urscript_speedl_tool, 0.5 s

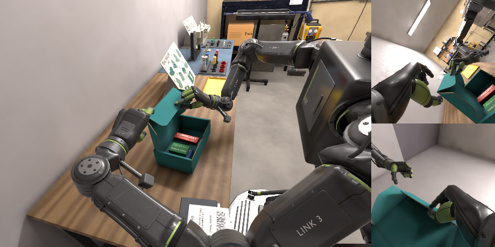R -49 382 585, -95 21 -22, -16 -97 -20, 0, tips 15 37 124, 16 55 127, 7 45 62, -10 43 56, -22 42 51. L -132 328 410, 6 58 82, -40 76 -51, 37, tips 15 -10 125, 15 -82 125, 6 -43 74, -10 -40 66, -21 -39 60. Base. Camera 592, -3 63 77, 100 5 0

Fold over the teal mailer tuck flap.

speedl(in_tool([0.004, 0.046, -0.031, 0.47, 0.15, 0.33]), a=5) # right
rq_move(255) # right
set_thumb([0.000, 0.000, 0.000]) # right
set_index([0.000, 0.000, 0.000]) # right
set_middle([0.000, 0.000, 0.000]) # right
set_ring([0.000, 0.000, 0.000]) # right
set_little([0.000, 0.000, 0.000]) # right
speedl(in_tool([0.000, -0.001, 0.000, 0.00, 0.00, 0.00]), a=5) # left
rq_move(156) # left
set_thumb([0.000, 0.000, 0.000]) # left
set_index([0.000, 0.000, 0.000]) # left
set_middle([0.000, 0.000, 0.000]) # left
set_ring([0.000, 0.000, 0.000]) # left
set_little([0.000, 0.000, 0.000]) # left
set_base([0.000, 0.000, 0.000])
